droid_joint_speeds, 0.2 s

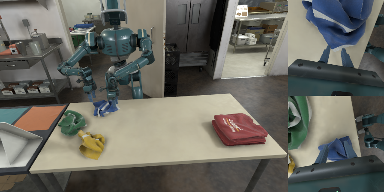R joints 55 40 -62 102 65 -99 -29, 453 -186 892, 1 0 -100, -99 13 -1, 50. L joints 82 5 -105 73 87 -73 -31, 477 -21 845, 0 0 -100, -98 18 0, 35. Torso joints 419. Base. Camera 1469 184 1524, -85 1 -53, 4 100 -5

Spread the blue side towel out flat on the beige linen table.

[-0.04, -0.02, -0.01, -0.03, -0.04, 0.03, 0.09, 0.55, -0.02, 0.01, -0.01, -0.01, -0.01, 0.01, -0.05, 0.69, 0.000, 0.000, 0.000, 0.00]
